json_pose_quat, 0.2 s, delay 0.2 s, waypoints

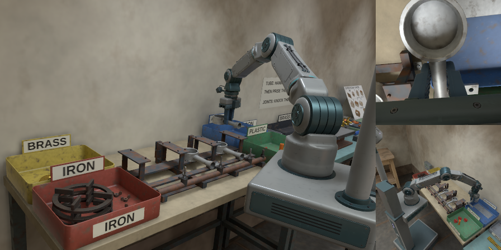R 500 -486 93, -1 -1 -100, -31 -95 1, 22. Base. Camera -30 960 470, 44 -86 -26, -87 -48 9
{"arm": {"position": [0.500, -0.486, 0.093], "rotation": [0.004, 0.987, -0.158, -0.006], "gripper": 0.022}, "base": [0.000, 0.000, 0.000]}

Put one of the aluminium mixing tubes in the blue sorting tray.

{"arm": {"position": [0.499, -0.512, 0.007], "rotation": [0.004, 0.988, -0.156, 0.004], "gripper": 0.000}}
